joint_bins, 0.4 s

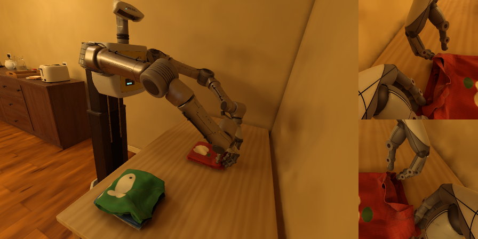R joints 87 27 -131 56 -9 30 135, 706 -46 812, -32 0 -95, 67 71 -23, 22, tips 15 32 134, 25 69 136, 6 70 135, -11 70 131. L joints 69 37 -82 74 95 -47 2, 705 106 811, -32 0 -95, -65 72 22, 18, tips 16 -34 134, 25 -68 135, 7 -68 135, -11 -68 131. Torso joints 742. Base. Camera 777 -768 1313, -37 84 -39, 90 43 8

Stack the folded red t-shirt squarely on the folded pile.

130 143 137 150 116 103 114 66 128 126 128 128 130 128 128 130 128 128 130 128 129 142 121 147 114 149 127 60 127 132 128 128 126 128 128 126 128 128 125 128 127 128 128 128
